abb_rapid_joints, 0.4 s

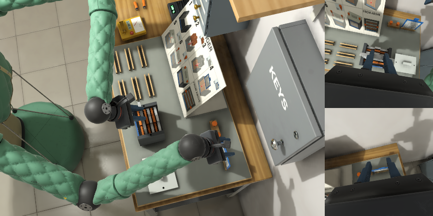R joints 51 27 -15 85 -147 85 5, 1027 -385 207, 69 9 -72, 13 -99 0, 43. L joints 100 4 -94 102 -119 98 102, 723 -229 237, 62 13 -77, 13 -99 -7, 27. Torso joints 662. Camera 796 -669 1499, 1 34 -94, 99 -11 -3
T_ROB_R: MoveAbsJ [51.2,26.9,-14.9,85.3,-147.2,84.6,5.4], vmax, fine, tool0;
T_ROB_R: g_MoveTo 42.9;
T_ROB_L: MoveAbsJ [99.7,4.4,-93.6,102.1,-119.0,98.2,101.8], vmax, fine, tool0;
T_ROB_L: g_MoveTo 27.1;
Set_torso [662.0];

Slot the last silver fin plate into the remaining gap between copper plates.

T_ROB_L: MoveAbsJ [97.8,5.6,-94.1,103.7,-121.3,96.0,104.1], vmax, fine, tool0;
T_ROB_L: g_MoveTo 19.2;
